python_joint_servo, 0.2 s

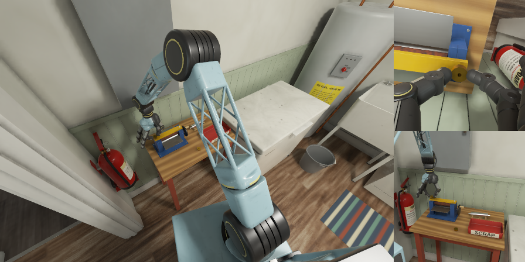R joints -12 42 16 97 -16 43 -78, 703 275 162, 0 0 -100, -40 91 0, 22, tips 0 -24 175, 30 100 175, 0 21 178, -30 100 174. Torso joints 567. Camera 17 183 916, 64 -18 -75, -27 -96 0
arm.servo_j([-0.205, 0.735, 0.279, 1.699, -0.283, 0.745, -1.363])
arm.gripper.move(0.022)
arm.move_thumb(0.000, -0.024, 0.175)
arm.move_index(0.030, 0.100, 0.175)
arm.move_middle(0.000, 0.021, 0.178)
arm.move_ring(-0.030, 0.100, 0.174)
torso.move(0.567)

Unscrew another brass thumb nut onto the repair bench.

arm.servo_j([-0.124, 0.750, 0.388, 1.706, -0.388, 0.759, -1.722])
arm.gripper.move(0.007)
arm.move_thumb(0.000, -0.013, 0.172)
arm.move_index(0.030, 0.099, 0.175)
arm.move_middle(0.000, 0.004, 0.171)
arm.move_ring(-0.030, 0.100, 0.175)
